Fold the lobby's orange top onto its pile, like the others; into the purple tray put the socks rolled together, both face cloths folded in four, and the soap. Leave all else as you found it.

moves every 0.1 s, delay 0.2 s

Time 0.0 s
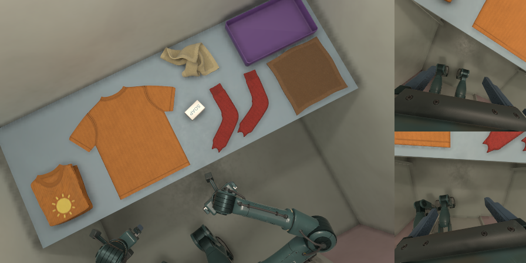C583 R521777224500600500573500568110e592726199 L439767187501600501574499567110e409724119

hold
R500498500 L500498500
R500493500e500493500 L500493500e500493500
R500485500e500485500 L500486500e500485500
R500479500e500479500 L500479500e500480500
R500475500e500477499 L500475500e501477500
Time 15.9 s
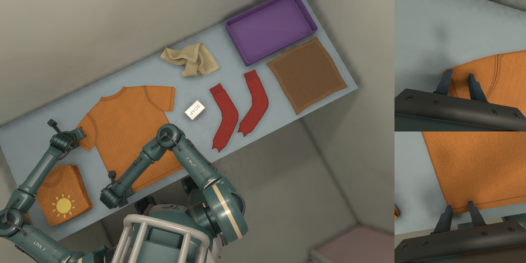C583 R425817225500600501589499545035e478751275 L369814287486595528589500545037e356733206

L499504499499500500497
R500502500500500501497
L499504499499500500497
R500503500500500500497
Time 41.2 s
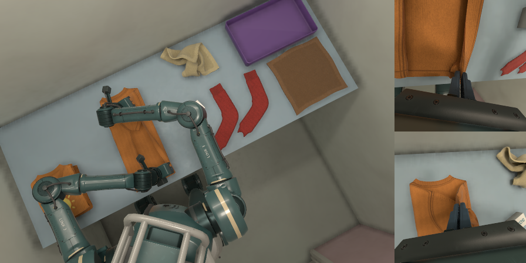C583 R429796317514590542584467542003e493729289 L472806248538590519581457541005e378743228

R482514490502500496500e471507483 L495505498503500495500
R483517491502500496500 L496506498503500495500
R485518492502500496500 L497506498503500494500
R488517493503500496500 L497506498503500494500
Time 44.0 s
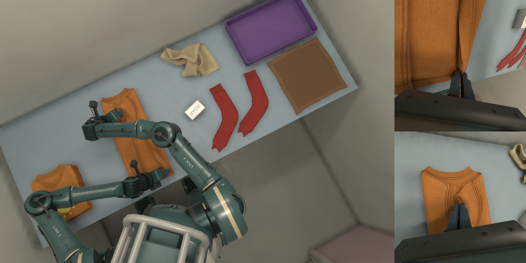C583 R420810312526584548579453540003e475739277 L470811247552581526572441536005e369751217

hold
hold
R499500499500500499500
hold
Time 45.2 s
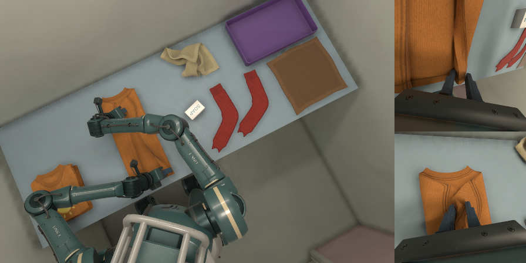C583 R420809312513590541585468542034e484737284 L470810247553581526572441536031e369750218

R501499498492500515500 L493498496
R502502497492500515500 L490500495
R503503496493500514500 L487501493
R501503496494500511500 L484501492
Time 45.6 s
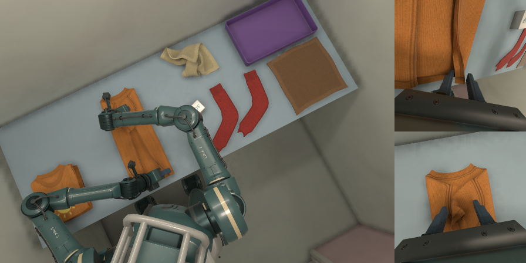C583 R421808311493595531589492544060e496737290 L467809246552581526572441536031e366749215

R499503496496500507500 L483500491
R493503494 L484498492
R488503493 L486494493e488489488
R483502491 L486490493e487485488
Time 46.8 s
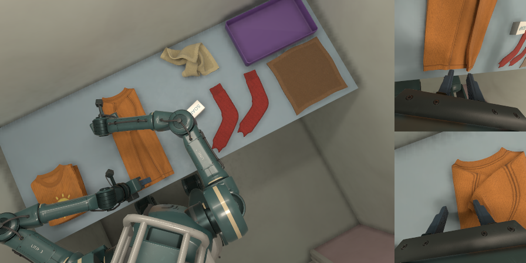C583 R405809302482595525590505544060e487741285 L448795236542588521579453539031e355729204

R503474502 L494494498493500515500
R513471507 L495496499494500513500
R520473510 L496496499495500511500
R515484508 L498498499497500506500
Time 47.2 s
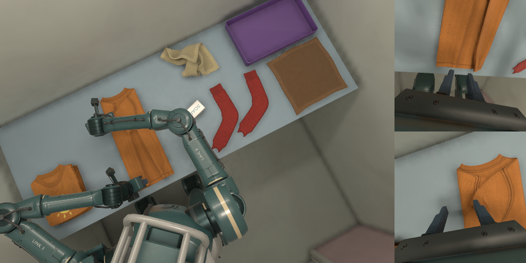C583 R406799303482595526590505544060e490735287 L445792235522597512587475543031e362720214

R505495503
hold
L500500500
hold
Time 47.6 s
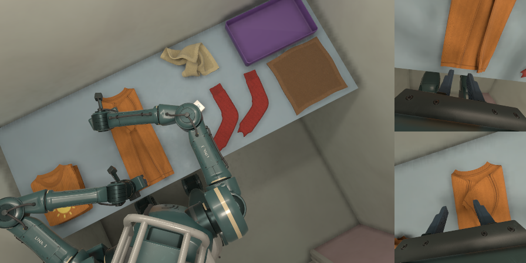C583 R410795304482595525589505544060e494733289 L445792235517598509588481544031e364719217

R500505500e501504500 L501505500e502501501
R500513500e501511500 L500513500e502509501
R500518500e501517500 L500518500e501517500
R500517500e501517500 L500516500e500517500
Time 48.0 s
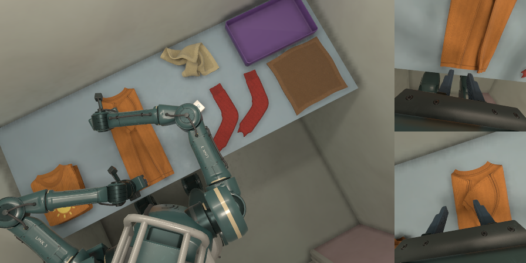C583 R410798304482595525589505544060e494735289 L445794234517598509588481544031e364720217

R500511500e501511500 L500510500e500511500
R500503500
hold
hold
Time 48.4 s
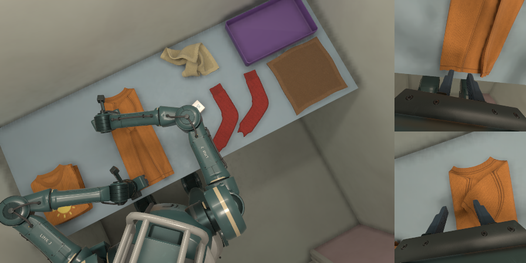C583 R410803304482595525590505544060e494740289 L445799235517598509588480544031e364725217

hold
R509497503500496500493 L491495502499496500505
R519493507500491499500 L482489505498492500500
R528489512500487497500 L473483509497488500500
R533488514500485496493 L468481512497484500500
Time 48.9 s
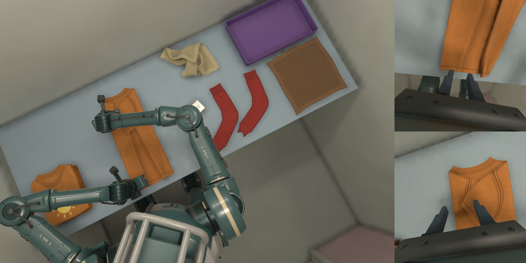C583 R413802305481595525588505548055e498739291 L442797235517598509586481548036e361724213

R532490514499484496500 L468483515497483500500
R527493512499484496493 L473487518496483500500
R521497510500483497500 L479493522496483499500
R516499509500483498497 L484499525496484499500
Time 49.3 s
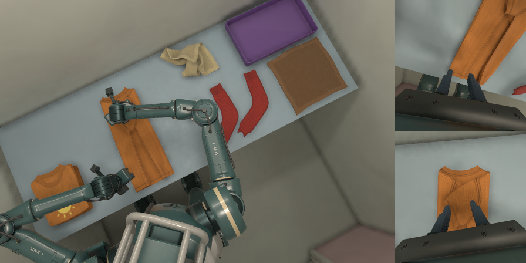C583 R426797311481596519575501566042e511737295 L429790241515598508573483567036e355721202

R514500509500483499500e517499502 L486501526496484499500
R513501509500483499500e513497502 L486501527496484498500
R511500509500483499500 L486502528496483498500e504502507
R510500510500483499500 L486502528496483499500e505498509
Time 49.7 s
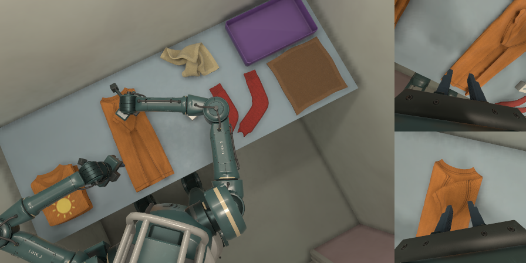C583 R433796315479597514555500583036e519736296 L422789252516599506554487583036e355722203

R509499510500483499500 L486502528497484499500
R507502509499483499500 L485503528497484498500
R504501509500483499500 L484503530496484498500
R504501508500483499500 L485503530496483499500
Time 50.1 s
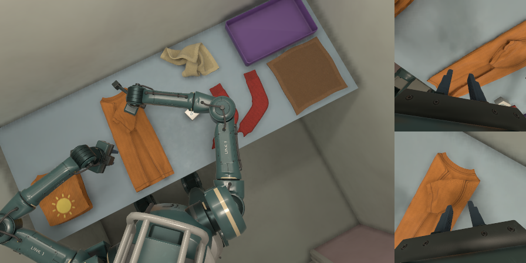C583 R437796318477597508532500595036e522737296 L416790264518598504531491595036e357723207

R502500507500483499500 L486504530497483499500
R499500506500483499500 L485504531497484499500
R497501505500483499500 L485506534498484499500
R496503506500483499500 L488508537499483500500
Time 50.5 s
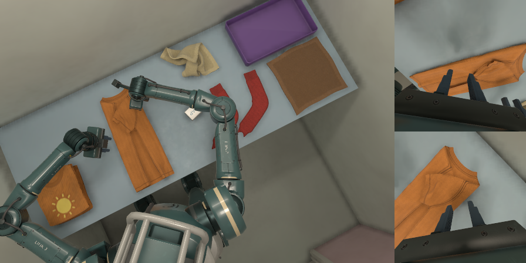C583 R439796322477597502507500600036e521738296 L410791277520598502506496600036e361725213

R495506506500483500500 L491511540500483500500e519506523
R494508506500483500500 L492513542500483500500
R493510507500483499500 L493516542500483500500
R492512508501484499500 L494519542500484500500
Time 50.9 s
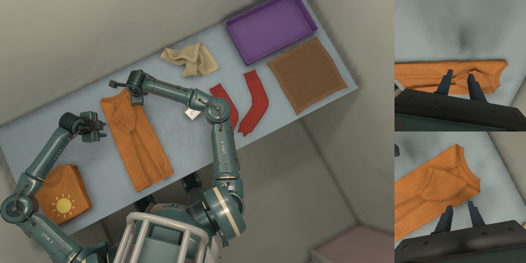C583 R437798324478597496481500598036e515740295 L405795293520598505481499598036e369729223

R491514508501485499500 L495519538500485500500
R491515507500487500500 L495518532500488501500
R492515506500492500500 L496517524500493501500
R493516505 L497514517
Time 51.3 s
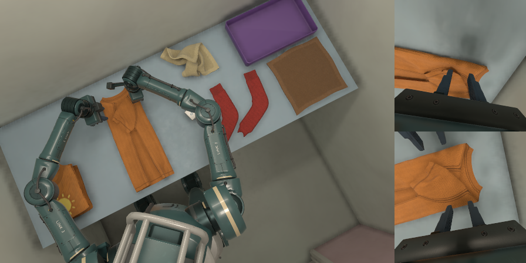C583 R433804328481598491459500591036e506744293 L402803310519598508458501591036e383737234

R495510503 L499508509
L499503503
R500500500
hold
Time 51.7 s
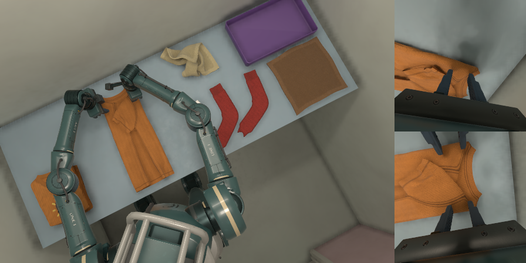C583 R431809330481598490455500589036e501746292 L401808316518598508455501589036e391741237

L500501500
R500503500 L501502500501500500500
R500505500 L501505500
R500506500 L501506500
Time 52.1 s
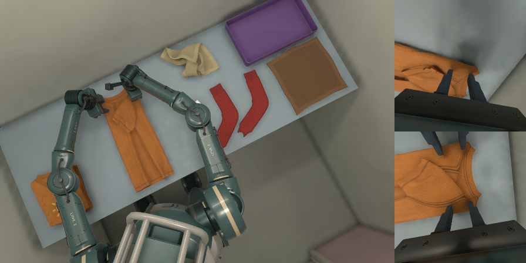C583 R431809330481598490455500589036e501746292 L401808316518598509455500589036e391741237

R500506501 L502507501
R501507501 L502507501
R501506500 L502506500
R500504500 L501503500501500500500
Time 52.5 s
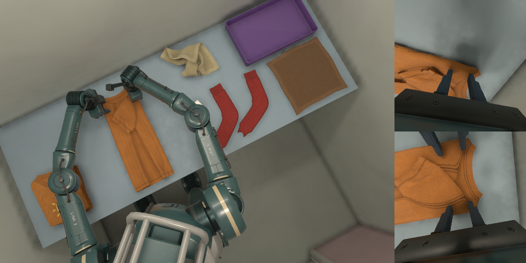C583 R431812330481598490455500589036e501748291 L402811316518598509455500589036e392743237

hold
R500500500
hold
hold
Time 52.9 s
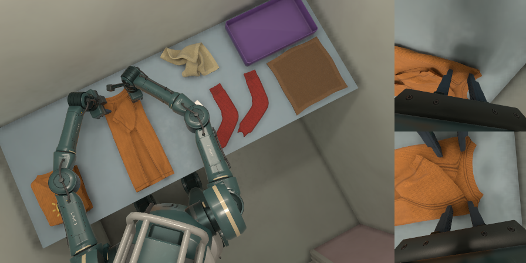C583 R431813330481598490455500589036e500748291 L402812316518598510455499589036e391743237

hold
R500501500 L500502500
R499503500 L500503500
R499504500 L501504500
R499504499 L501504501
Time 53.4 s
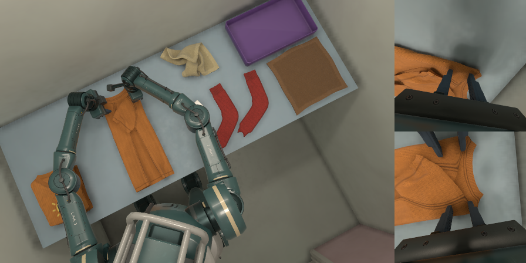C583 R431813330481598491455500589036e500748291 L402813316518598510455499589036e391743237

R499504500 L501504501
R499504500 L501503500
R499504499 L501504500
L501505500
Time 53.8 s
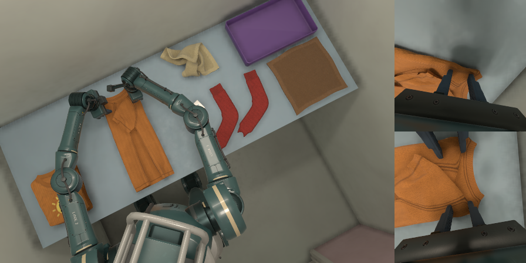C583 R431815330481598491455500589036e499749290 L402814317518598510455499589036e392744238

hold
R500504500
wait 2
R500504500500500499497 L501504500499500500497
hold
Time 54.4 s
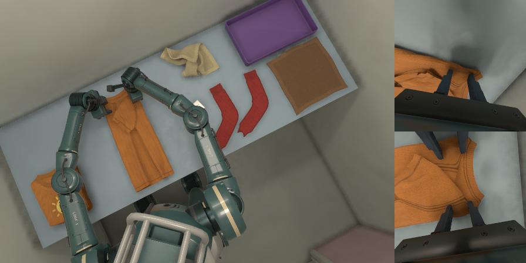C583 R431815330481598491455500589036e499749290 L402814317518598510455499589035e392745238

R500504500500500500500
R500505500500500500497 L500505500500501499497
hold
R500504500500500500497 L500504500500500500497
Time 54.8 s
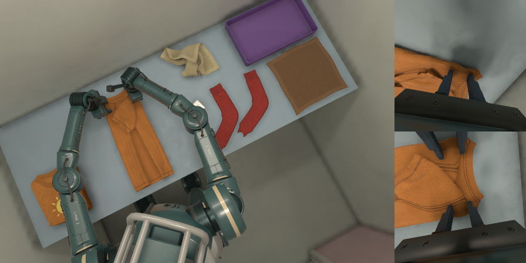C583 R430815330481598491455500589031e499749290 L403814317519598510455500589030e393745238

hold
R500505500500500500497 L500505501500500500497
hold
R500504500500500500497 L500505500500500500497
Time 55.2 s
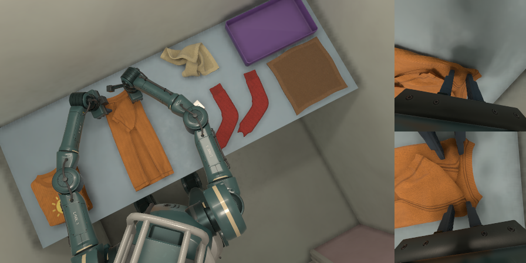C583 R430815330481598491455500589026e499749290 L403814317518598510455499589025e393745238

hold
R500505501500500500497 L499504500500500500497
hold
R500505500500500500497 L499505500500500500497
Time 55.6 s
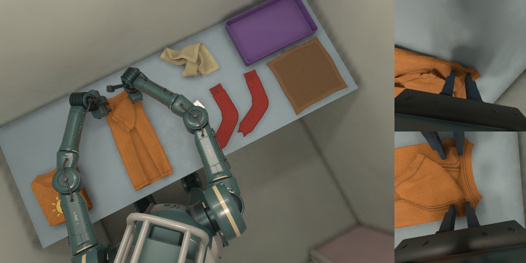C583 R430815330481598491455500589021e499749290 L403814317518598510455499590021e393745238

hold
R500504500500500500497 L499505500500499500497
hold
R500505501500500499497 L499505501499500500497
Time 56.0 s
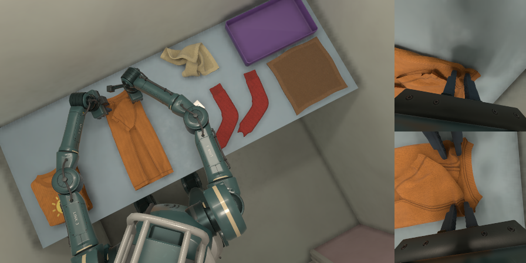C583 R430815329481598491455500589017e500749290 L403814317519598510455499589017e392745238

hold
R500505501500500500497 L500505500500500500497
hold
R500505500500500500497 L499505500500500500497
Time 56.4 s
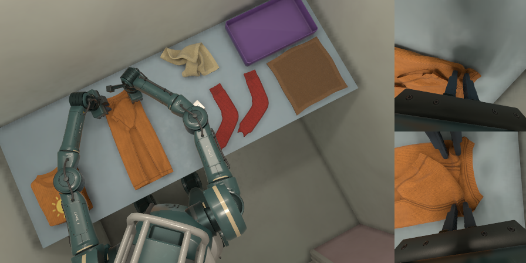C583 R430815329482598491455500589013e499749290 L403814317519598510455500589013e393745238

hold
R500505501500500500497 L499505500500500500497
hold
R500504500
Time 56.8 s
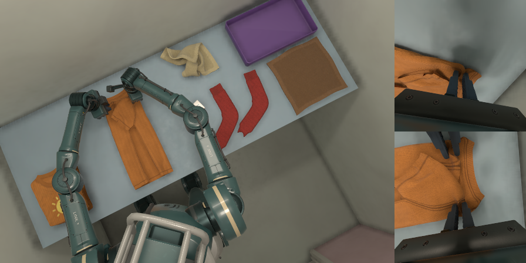C583 R430815330481598491455500589007e499749290 L403814317519598510455499589008e393745238

hold
R500505500500500500497 L500505500499500500497
hold
L500505500
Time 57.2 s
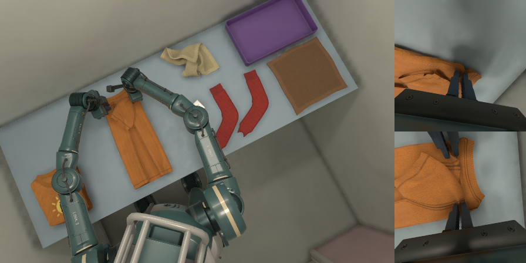C583 R430815329481598491455499589005e500749290 L403814317519598510455499589005e393745238

L500505500500500500500
hold
R500505501499500499507 L500505500500500500507
hold
